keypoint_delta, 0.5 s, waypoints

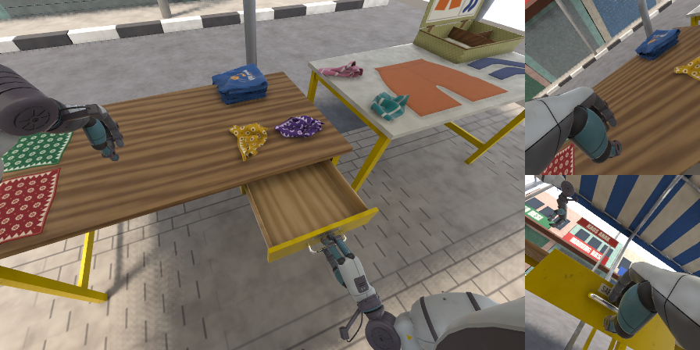R 218 694 233, -32 47 82, -16 -88 44, 30, tips 21 33 153, 29 83 154, 6 83 154. L -411 404 408, -1 100 1, 29 1 -96, 30, tips 21 -33 153, 30 -83 154, 6 -83 155. Base. Head -12 52. Camera 1410, 0 79 61, 100 0 0

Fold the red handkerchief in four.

R510457485500500500499500500t500500500i499501501m500500500 L500500500501499495498499504t500500500i500500500m500500500 B500500500 E503500
